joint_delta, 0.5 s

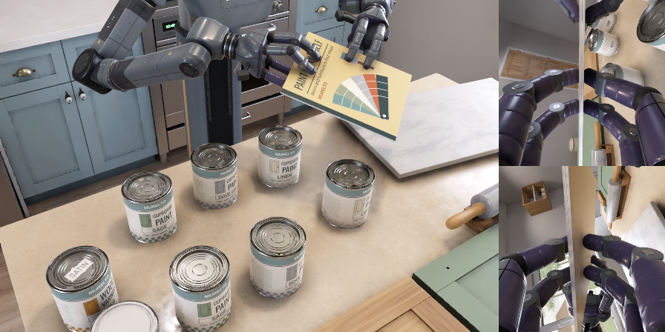R joints -1 45 2 125 -103 34 -8, 632 -124 1193, 76 63 -13, -27 13 -95, 3, tips 22 -12 173, 22 10 173, -22 10 172, -22 -12 173. L joints 32 50 -39 130 52 -36 27, 659 -7 1185, 58 -77 -26, -38 2 -92, 0, tips 22 8 172, 22 -8 172, -22 -8 172, -22 8 173. Torso joints 689. Camera 1414 -780 1690, -67 42 -61, 53 85 0

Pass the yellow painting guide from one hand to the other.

R357499639558597514423567t500468503i500535503m500533503r500467502 L501500500499500500499501t500477486i500538474m500536475r500463474
